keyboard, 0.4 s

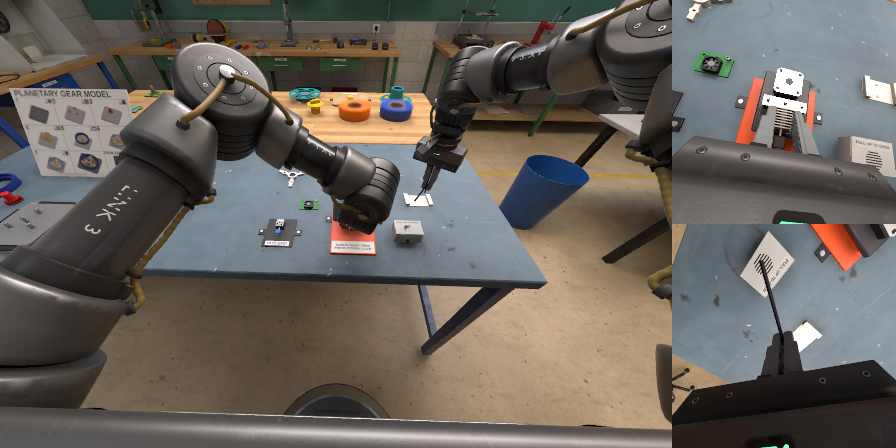R 258 391 508, 0 100 0, -80 0 60, 3. L 51 451 460, 2 70 71, 100 0 -3, 23. Base. Head 1 48. Camera 522, 0 74 67, 100 0 0

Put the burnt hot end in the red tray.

R> x3 L> a11 r25 x23
